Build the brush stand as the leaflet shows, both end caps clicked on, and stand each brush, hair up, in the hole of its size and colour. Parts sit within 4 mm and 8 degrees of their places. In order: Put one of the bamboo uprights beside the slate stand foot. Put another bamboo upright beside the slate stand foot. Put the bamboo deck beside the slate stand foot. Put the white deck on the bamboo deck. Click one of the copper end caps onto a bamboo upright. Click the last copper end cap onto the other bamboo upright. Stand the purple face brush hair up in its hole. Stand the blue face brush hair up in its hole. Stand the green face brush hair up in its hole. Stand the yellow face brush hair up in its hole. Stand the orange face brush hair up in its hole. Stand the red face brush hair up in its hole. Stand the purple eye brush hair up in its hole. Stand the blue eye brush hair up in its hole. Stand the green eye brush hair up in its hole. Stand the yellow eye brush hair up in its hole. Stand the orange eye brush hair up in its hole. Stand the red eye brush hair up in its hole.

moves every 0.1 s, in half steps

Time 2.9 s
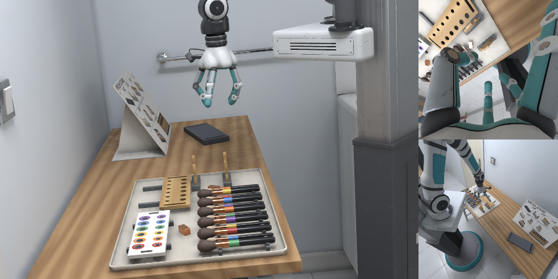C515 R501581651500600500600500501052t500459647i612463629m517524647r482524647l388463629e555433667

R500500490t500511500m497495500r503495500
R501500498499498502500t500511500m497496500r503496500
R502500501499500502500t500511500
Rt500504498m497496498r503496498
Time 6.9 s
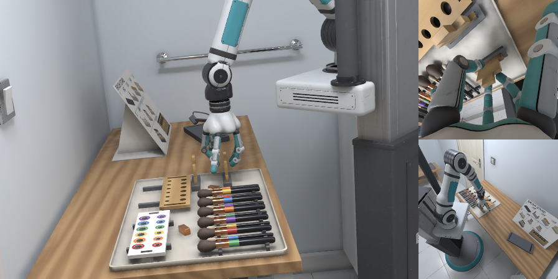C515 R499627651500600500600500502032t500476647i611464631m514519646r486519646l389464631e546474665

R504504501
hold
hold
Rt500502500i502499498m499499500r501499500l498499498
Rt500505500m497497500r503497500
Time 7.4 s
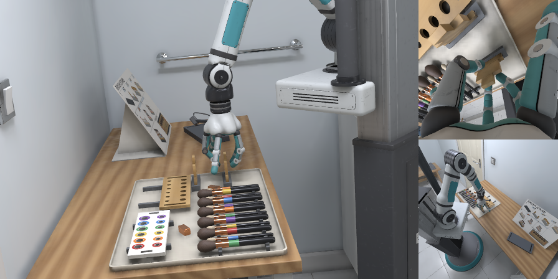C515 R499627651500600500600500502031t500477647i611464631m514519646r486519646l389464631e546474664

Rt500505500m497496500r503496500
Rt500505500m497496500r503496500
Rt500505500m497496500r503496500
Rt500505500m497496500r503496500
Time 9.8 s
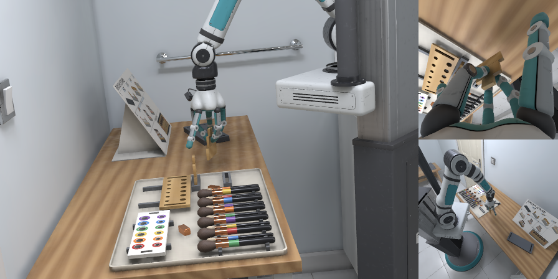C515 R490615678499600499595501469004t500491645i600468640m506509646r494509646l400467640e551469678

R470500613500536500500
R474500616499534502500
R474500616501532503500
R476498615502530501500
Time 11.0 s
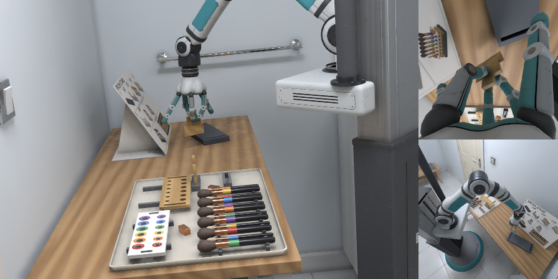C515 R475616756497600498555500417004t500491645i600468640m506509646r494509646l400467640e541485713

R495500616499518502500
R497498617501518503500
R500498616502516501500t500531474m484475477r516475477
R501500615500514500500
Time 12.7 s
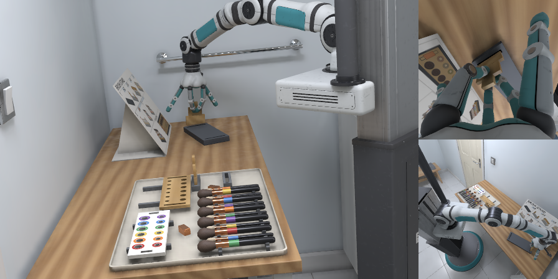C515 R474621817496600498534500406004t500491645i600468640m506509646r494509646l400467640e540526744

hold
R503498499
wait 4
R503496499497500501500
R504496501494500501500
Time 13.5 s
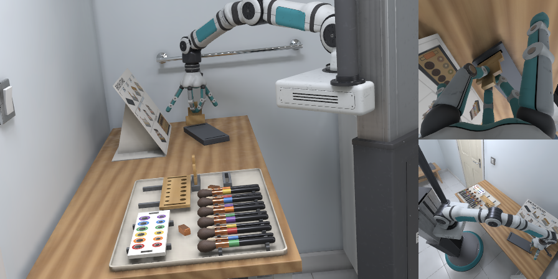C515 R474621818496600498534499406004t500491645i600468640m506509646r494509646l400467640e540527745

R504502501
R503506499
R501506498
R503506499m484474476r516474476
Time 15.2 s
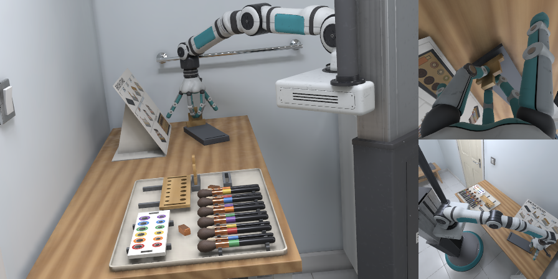C515 R474627818500600498533498406004t500491645i600468640m506508646r494508646l400467640e538535745

R504498498
R505498496
hold
hold
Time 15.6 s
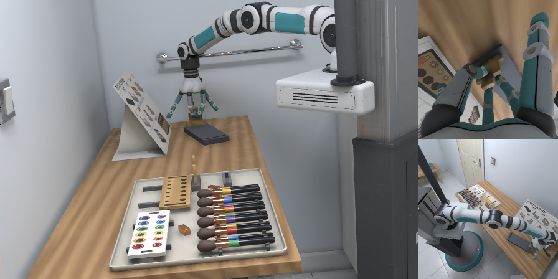C515 R474627817500600498533498406004t500491646i600468640m506509646r494509646l400467640e538534745

hold
Rt500520486m490483487r510483487
Rt500504498m498497498r502497498
Rt500499500m500501500r500501500
hold
Rt500500499m500500499r500500499
Rt500500499m500500499r500500499
Rt500497499m502502499r498502499
Rt500491500i506498496m504505500r496505500l494498496
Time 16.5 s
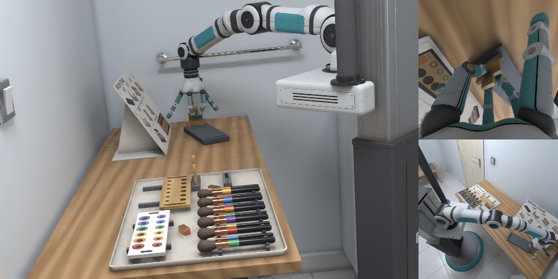C515 R474627817500600498533498406010t500488646i600468640m508511646r492511646l400467640e538534745

Rt500486500i506498495m506508500r494508500l494498495
Rt500490501m506507501r494507501
Ri504499497m504505501r496505501l496499497
Ri511497491l489497491
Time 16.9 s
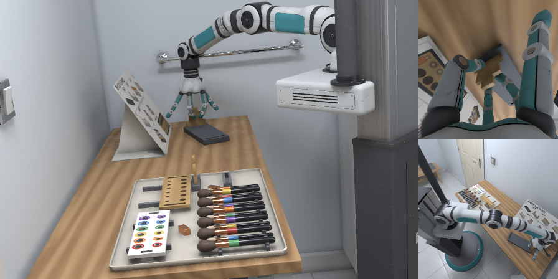C515 R474627817500600498533498406031t500475646i603467638m514519646r486519646l397467638e538534745

Ri510497491l490497491
hold
R503494499t500501500
R503484499i502499498l498499498
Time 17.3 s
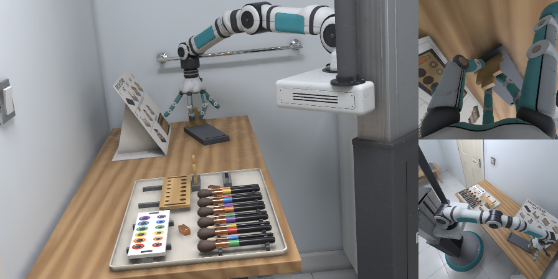C515 R474627817500600498533498406033t500475646i609465633m514519647r486519647l391465633e538534745

R503472499
R502456497
R503446492500502500500i504499496l496499496
R505438482500506500500
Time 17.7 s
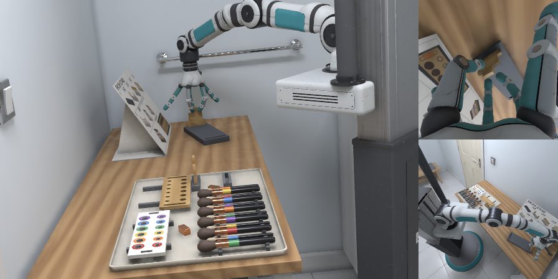C515 R474620817500600498533498406032t500476646i609465633m514520647r486519647l391465633e539528744

R509440470498510499500
R511444452498516499500l498499498
R513454431500522500500
R516456414500528500500
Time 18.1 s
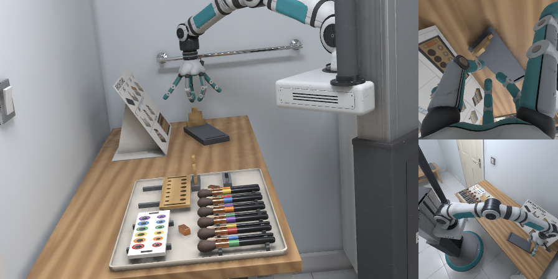C515 R476607807500600498522498402032t500476646i609465633m514520647r486519647l391465633e541509738

R517458402498532499500l496499496
R516458392498536499500
R515462387498538499500
R516464382498540499500l498499498
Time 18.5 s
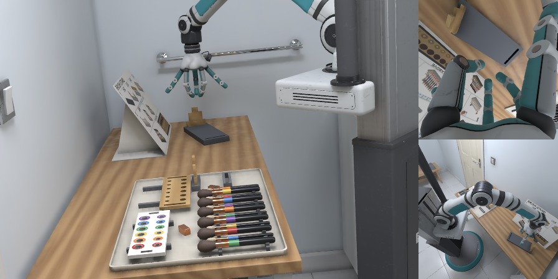C515 R479599785499600498495498400032t500476646i609465633m514520647r486519647l391465633e546489724

R514468381498540499500
R512472380498540499500
R511478379498540499500l496499496
R509482378498542499500
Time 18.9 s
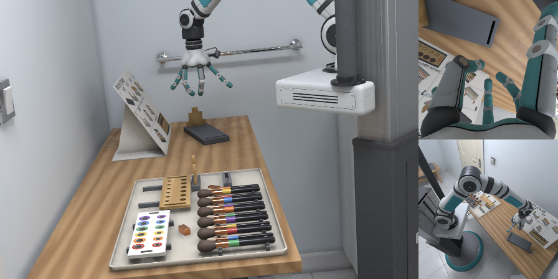C515 R481593759499600498466498406032t500476646i609465633m514520647r486519647l391465633e552475710

R508486376498542499500
R505492377498540499500l498499498
R503496376498540499500
R500502376500540500500
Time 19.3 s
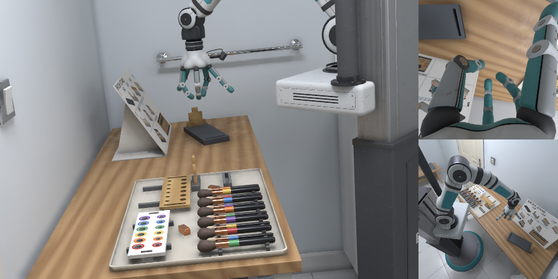C515 R482591735499600498442498418032t500476646i609465633m514520647r486519647l391465633e557468697

R500506376500540500500l496499496
R499510378498540499500
R496514378498540499500
R495518380498540499500l498499498
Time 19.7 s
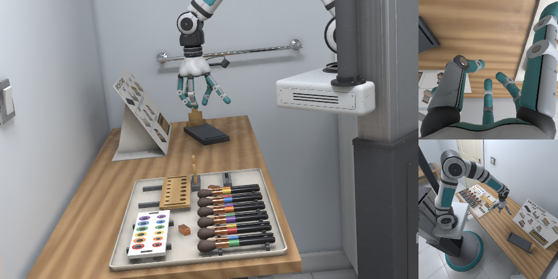C515 R482594705499600500418499442032t500476646i609465633m514520647r486519647l391465633e559466687

R495524380498538499500
R493528381500538500500
R491532379500538500500l496499496
R490534381497538501500
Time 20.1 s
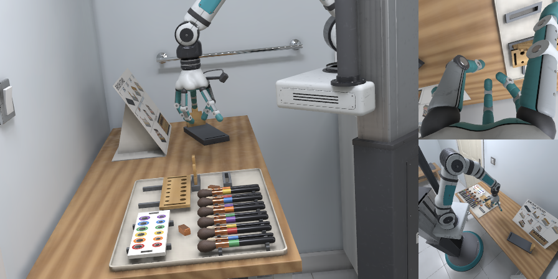C515 R480600679500600501405500467032t500476646i609465633m514520647r486519647l391465633e555467679

R489538386497536501500
R489542396499532502500l498499498
R489544410500528500500
R492540434498522499500
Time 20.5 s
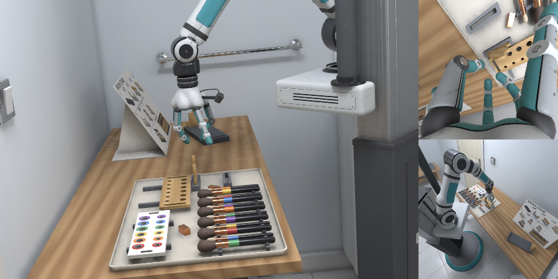C515 R478608659500600501401500489032t500476646i609465633m514520647r486519647l391465633e547472669

R495534458497514501500l496499496
R499524480499508502500
R500516493
Rl498499498
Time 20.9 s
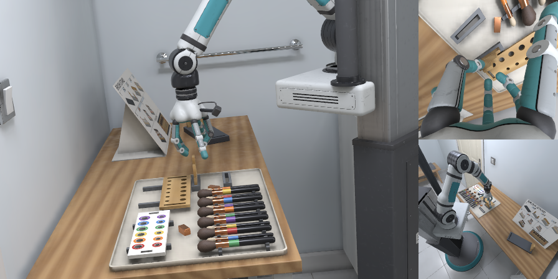C515 R477615651500600501400500499032t500476646i609465633m514520647r486519647l391465633e543476666

hold
hold
Rl496499496
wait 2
R502498504l498499498
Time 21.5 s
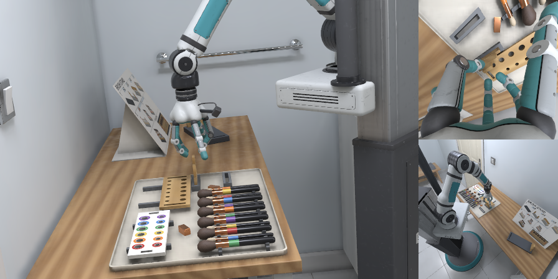C515 R477615651500600500400500498032t500476646i609465633m514520647r486519647l391465633e542476666

hold
R502498501
Rl496499496
hold
R503502499
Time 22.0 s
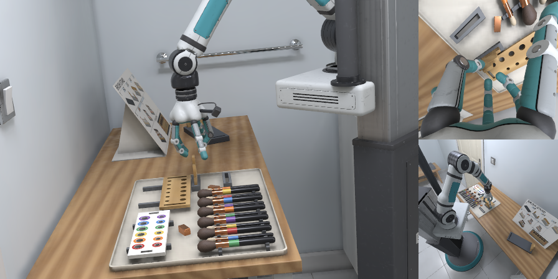C515 R476615651500600500400500498032t500476646i609465633m514520647r486519647l391464633e542476666

R503512499l498499498
R502526501
R502538501
R502542501l496499496
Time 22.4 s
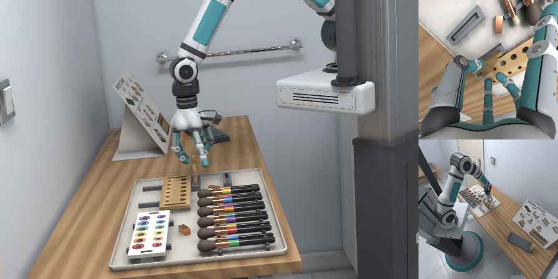C515 R476621651500600500400500498032t500476646i609465633m514520647r486519647l391464633e539479665

R503536499
R503524499
R503510499l498499498
hold
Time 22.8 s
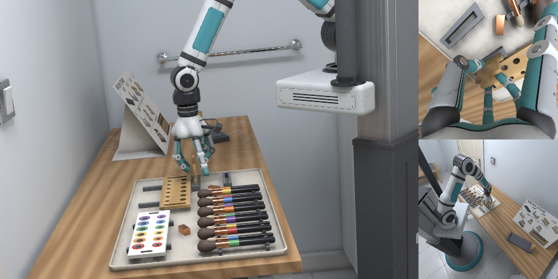C515 R476627651500600500400500498032t500476646i609465633m514520647r486519647l391464633e536482664

hold
Rt500502500m498498500r502498500l496499496
R502498501t500505500m497496500r503496500
Rm497496500r503496500
Rt500505500m497496500r503496500
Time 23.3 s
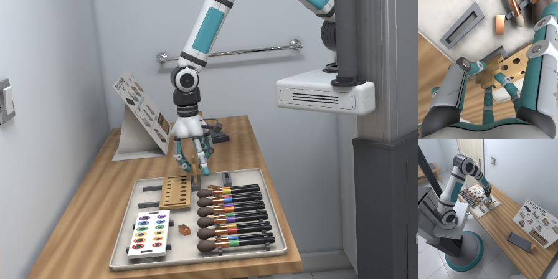C515 R476627651500600500400500498024t500480646i609465633m512516647r488516647l391464633e536482664

Rt500505500m497496500r503496500
Rt500505500m497496500r503496500
Rt500505500m497495500r503495500
Rt500505500m497495500r503495500
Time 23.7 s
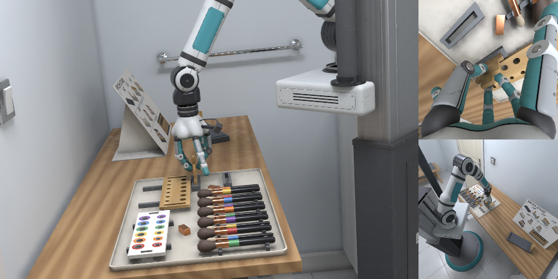C515 R476627651500600500400500498012t500487647i609465633m508511647r492511647l391464633e536482664

Rt500505500m497495500r503495500
Rt500505500m496495499r504495499
Rt500504497m497496497r503496497
Rt500518487i501499499m490486488r510486488l499500499
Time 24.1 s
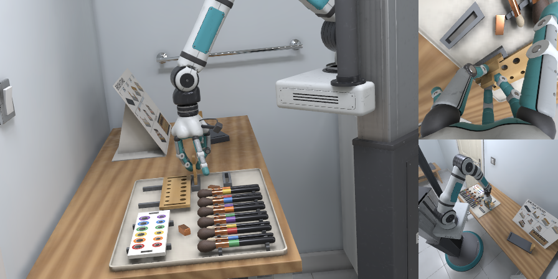C515 R476627651500600500400500498007t500489647i609465633m507509647r493509647l391464633e536482664

Rt500529476i499500501m483478479r517478479l502501501
Rt500532472i496501503m481475476r519475476l504501503
R502494501i494502505m482476476r518476476l504501503
R502488501t500530474i494502504m482475476l503501502
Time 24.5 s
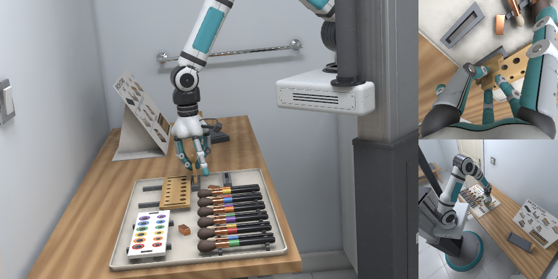C515 R476626651500600500400500498003t500491645i604466637m506508646r494508646l399467639e536482665

R503476502i494502504r517475476
R503464502i495501503l499500500
R504454512498504499500i494502504m483475476l498499499
R507454529498510499500i494502504
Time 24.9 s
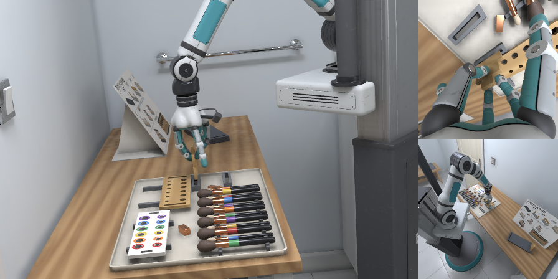C515 R477619653500600500400500501003t500491645i597468641m506508646r494508646l400467640e540478666

R508462552500516500500
R513476577501522498500
R515488595501528498500
R517496606501534498500
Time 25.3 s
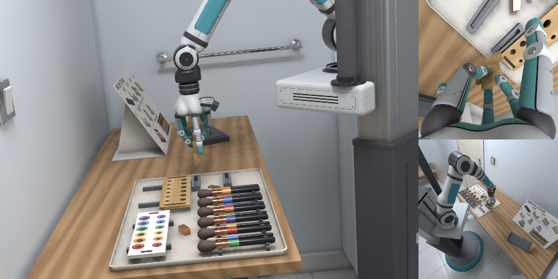C515 R479614670501600500402501518003t500491645i594469643m506508646r494508646l401468641e544474674

R518500612501536498500
R516500613503534499500
R518500615503534499500
R519500613503536499500
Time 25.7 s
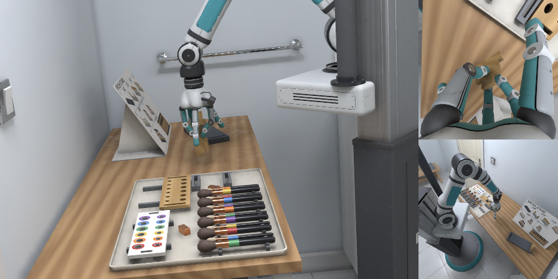C515 R482615695502600500410502543003t500491645i594469643m506508646r494508646l401468641e545473684

R519500613503536499500
R518500612504534498500
R518500612504534498500
R518500612503534499500
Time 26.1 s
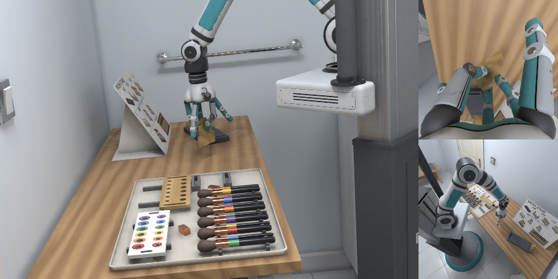C515 R485615716503600501422502563003t500491645i594469643m506508646r494508646l401468641e546475695

R519500613503536499500
R518500615503536499500
R518500612503534499500
R518500612503534499500
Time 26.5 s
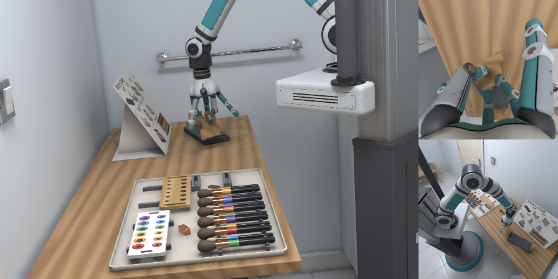C515 R488616743504600501444501583003t500491645i594469643m506508646r494508646l401468641e546478706

R517502609504534498500
R517506599504532498500
R514510582503526499500
R512514560503518499500
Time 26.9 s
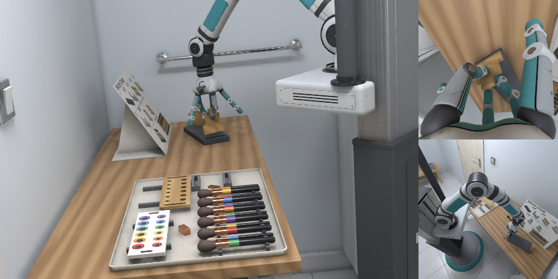C515 R491618763505600501463501593003t500491645i594469643m506508646r494508646l401468641e546483716

R508516537502512501500
R503516517
R504512505
hold
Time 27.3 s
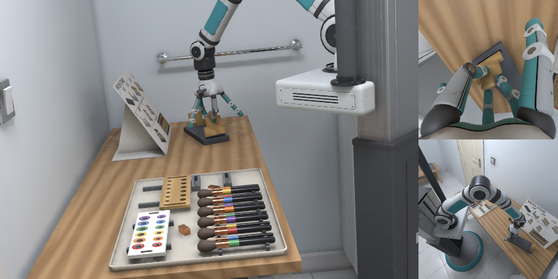C515 R492621767505600501467500594003t500491645i594469643m506508646r494508646l401468641e545487720

R503498499
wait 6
Rt500529476m483474476r517474476l499500499
R503498499502500501500
R501498498506500502500
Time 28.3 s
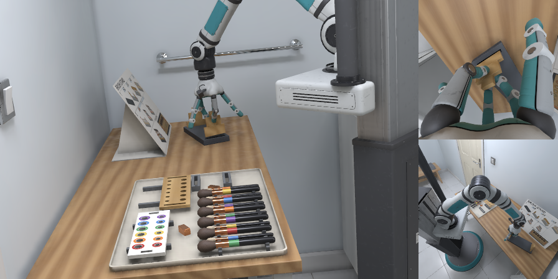C515 R492621767505600502467500594003t500491645i594469643m506508646r494508646l403468642e545486720

R502500497506500502500
R502502497504498501500
R503506499
R502508501
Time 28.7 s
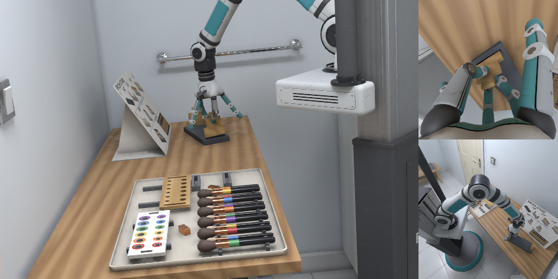C515 R492622766504600505466496594003t500491645i594469643m506508646r494508646l405469643e545486719

R502508501
R498504499
R498502499501500503500
R503504499497500508500
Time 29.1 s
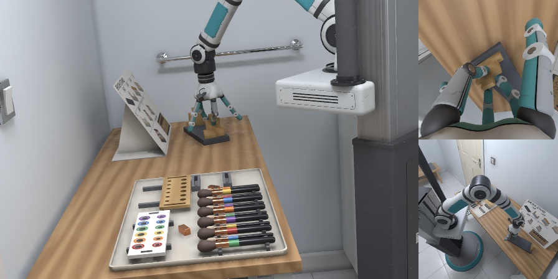C515 R491624766503600505466496594003t500491645i594469643m506508646r494508646l405469643e544487719

R509506501496500509500
R509506501
R507508500499500504500
R503508499
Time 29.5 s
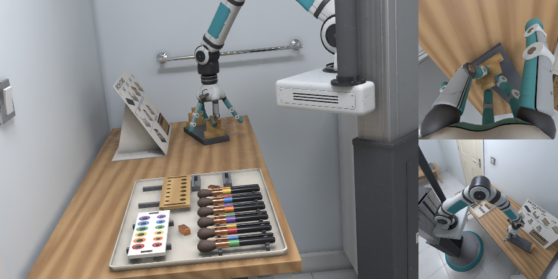C515 R492626767499600504466496594003t500491645i594469643m506508646r494508646l405469643e545487721

R502506501
R502502501
R503500499
hold
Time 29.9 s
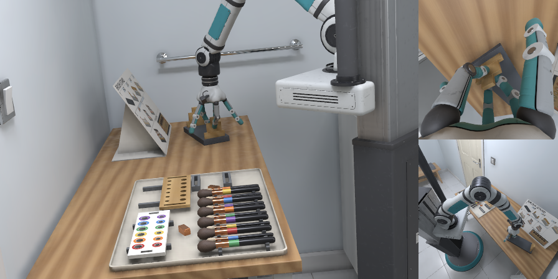C515 R492627767498600504466496594003t500491645i594469643m506508646r494508646l405469643e545487721

hold
Rt500512490i507498494m495492493r505492493l492498495
Rt500488498i509497493m505507500r495507500
Rt500488498i511496492l493498495
Rt500487498i513496489m511515507r489515507l493497494
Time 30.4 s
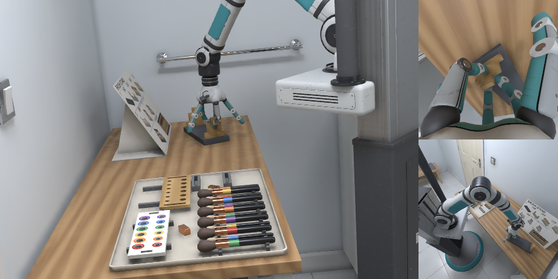C515 R492627767498600504466496594015t500483643i602467637m509512645r491512645l400468640e545487721

Rt500483500i510497492m512517507r488517507l493497494
Rt500478503m512517506r488517506
Rt500483504m510514503r490514503l493498494
Rm510513501r490513501l493498494
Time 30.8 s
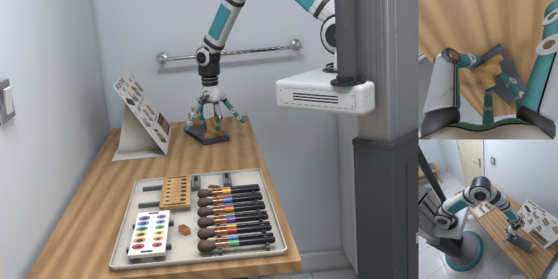C515 R492627767498600504466496594062t500460645i612464630m522531653r477531653l397466637e545487721

Rm509512500r491512500l493498494
Rm509512499r491512499l493498494
Rm509512498r491512498l493498494
Rm509512498r491512498l493498494
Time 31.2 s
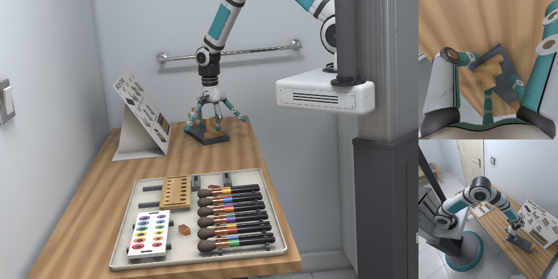C515 R492627767498600504466496594088t500457646i612464629m533546653r467546653l392465633e545487721

Rm509513497r491513497l494498494
R503496499m508512497r492512497l494498494
R503488499m508511496r492511496l494498494
R503478499m507509496r493509496
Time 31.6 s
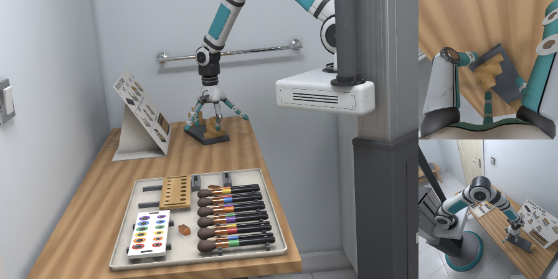C515 R492626767498600504466496594112t500457646i612464629m543560649r456560649l385463627e545487721

R504462498l498499497
R502448494
R498444474501494498500l499500499
R494450452499488497500r500501500l496499496
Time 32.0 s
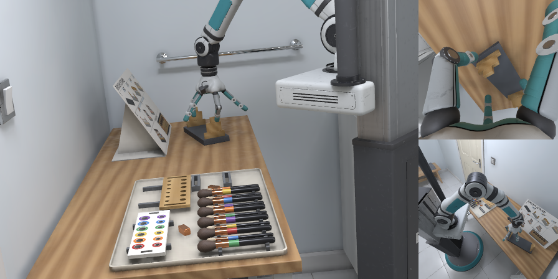C515 R492616764499600504465496593121t500457646i612464629m548566646r452566646l386463628e548481716

R486462425498482499500l496499496
R483476401500476500500l499499498
R482488385500470500500
R480494377498468499500l502501502
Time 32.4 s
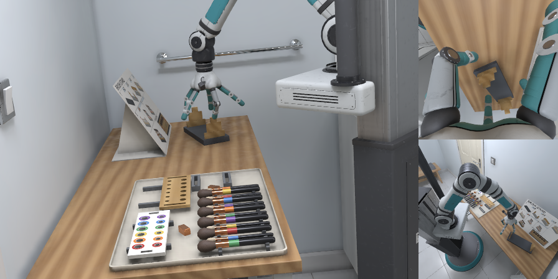C515 R488611744499600504449496586122t500457646i612464629m548566646r452566646l384462626e550475705

R480498374498468499500l504502504
R480500374498468499500
R480502374498468499500
R480504374498470499500
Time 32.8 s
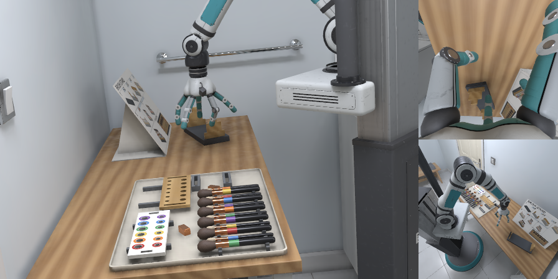C515 R484611721499600504432497573122t500457646i612464629m548566646r452566646l387464629e549472694

R480506374497470501500l501500500
R479506376497468501500
R479508376498468499500
R480510374498468499500
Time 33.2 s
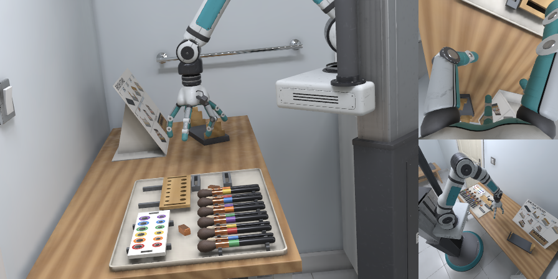C515 R478613690499600503415498553122t500457646i612464629m548566646r452566646l389464630e545473683

R480512374497468501500
R479512376497470501500
R479514376498470499500
R477516375497468501500
